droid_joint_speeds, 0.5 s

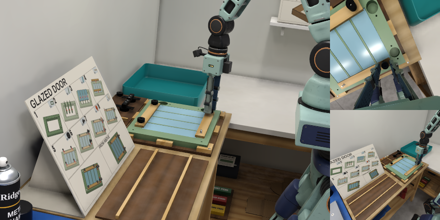R joints 24 25 1 127 -1 28 -10, 379 -149 907, 0 0 -100, -22 -98 0, 33. Torso joints 393. Base. Camera 198 1592 1534, 18 -92 -35, -97 -22 9

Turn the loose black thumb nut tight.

[0.48, 0.04, 0.55, 0.00, -0.50, 0.03, -1.78, 0.76, 0.000, 0.000, 0.000, 0.000]
